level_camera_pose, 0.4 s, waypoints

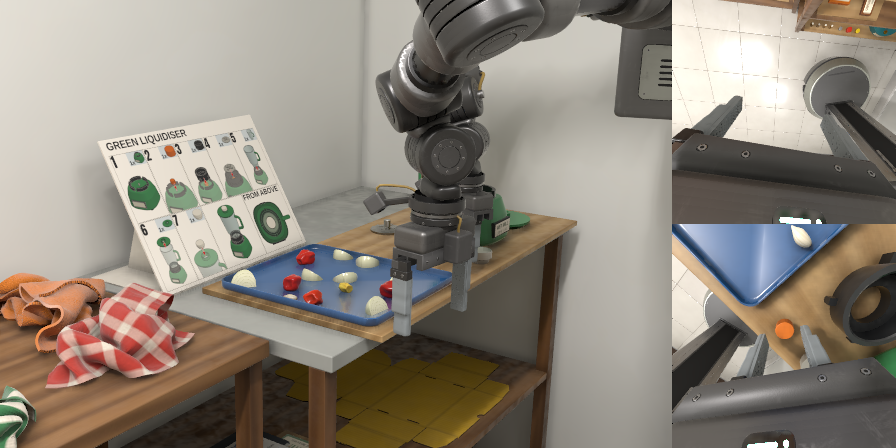R 243 481 1565, 0 100 0, -49 0 87, 46. L 126 400 1037, -1 100 0, 68 1 74, 110. Camera 534, 0 26 96, 100 -1 0
R561620641500600500451500587046 L531600509499600500568501574110

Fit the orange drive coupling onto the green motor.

R561627642500600500451500587046
